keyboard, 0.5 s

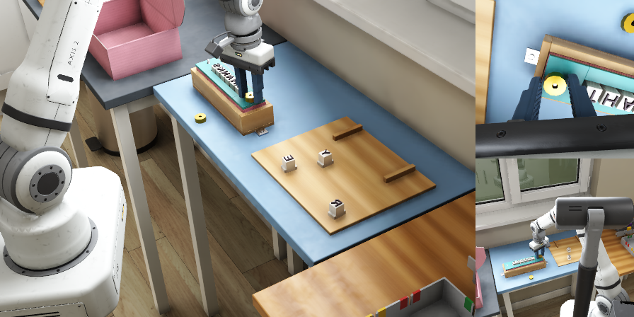R -43 798 1312, 1 100 0, -76 0 65, 31. Camera 877, -5 59 80, 100 9 0

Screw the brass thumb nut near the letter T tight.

> q63
